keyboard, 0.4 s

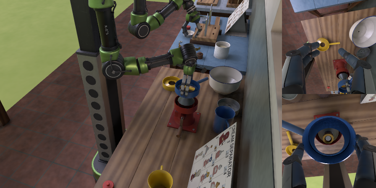R 221 782 1054, 0 100 -1, -39 -2 -92, 126, tips 0 -73 146, 12 71 147, -12 71 147. L 299 691 1481, 0 100 0, 82 1 -57, 48, tips 0 33 145, 12 -32 147, -12 -32 147. Base. Camera 1041, -2 62 79, 100 3 0

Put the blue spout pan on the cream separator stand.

R> f39 x14
